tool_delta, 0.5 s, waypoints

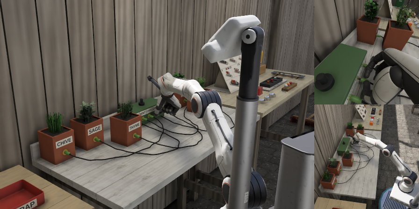R 12 686 1809, -42 89 20, 62 11 78, 0, tips 22 52 155, 30 79 157, 9 62 97, -14 57 87, -30 57 78. Base. Camera 1573, 0 33 95, 100 0 0

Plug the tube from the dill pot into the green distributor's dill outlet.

R499498502500500500500t505524487i500477488m500502493r500502494l499502495 B500500500
